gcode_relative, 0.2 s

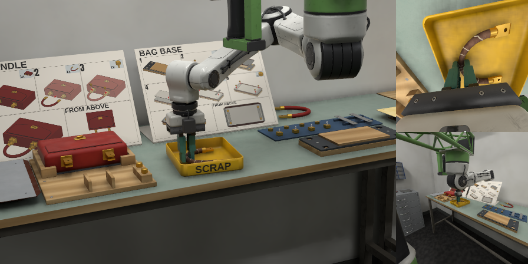R 664 212 7, 0 0 -100, -28 -96 0, 14. Base. Camera -758 1048 563, 82 -50 -28, -53 -85 -4

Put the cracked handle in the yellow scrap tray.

G91 G1 X-0.5 Y-0.3 Z-1.2 A0.0 B0.0 C0.0 S11.9
